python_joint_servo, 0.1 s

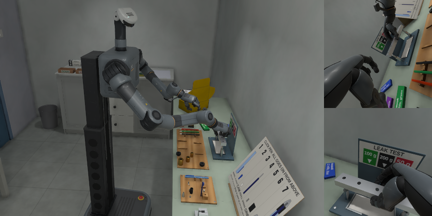R joints 42 26 -60 75 24 -35 71, 669 24 105, 4 45 -89, 99 7 8, 27, tips 16 25 123, 25 68 125, 6 68 124, -13 42 57. L joints -10 67 -35 118 -33 -26 67, 502 260 147, 51 15 -85, -78 49 -39, 34, tips 17 -12 111, 27 -81 113, 6 -44 75, -13 -41 67. Torso joints 811. Base. Camera 489 -1420 897, -12 90 -41, 99 15 4
right.servo_j([0.730, 0.451, -1.049, 1.317, 0.426, -0.609, 1.242])
right.gripper.move(0.027)
right.move_thumb(0.016, 0.025, 0.123)
right.move_index(0.025, 0.068, 0.125)
right.move_middle(0.006, 0.068, 0.124)
right.move_ring(-0.013, 0.042, 0.057)
left.servo_j([-0.174, 1.174, -0.612, 2.061, -0.572, -0.461, 1.165])
left.gripper.move(0.034)
left.move_thumb(0.017, -0.012, 0.111)
left.move_index(0.027, -0.081, 0.113)
left.move_middle(0.006, -0.044, 0.075)
left.move_ring(-0.013, -0.041, 0.067)
torso.move(0.811)
base.move(0.000, 0.000, 0.000)

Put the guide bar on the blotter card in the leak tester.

right.servo_j([0.724, 0.442, -1.050, 1.301, 0.417, -0.597, 1.242])
right.gripper.move(0.012)
right.move_thumb(0.019, 0.045, 0.118)
right.move_index(0.025, 0.060, 0.122)
right.move_middle(0.006, 0.059, 0.121)
right.move_ring(-0.013, 0.041, 0.057)
left.servo_j([-0.176, 1.174, -0.610, 2.063, -0.574, -0.461, 1.165])
left.move_ring(-0.013, -0.041, 0.066)
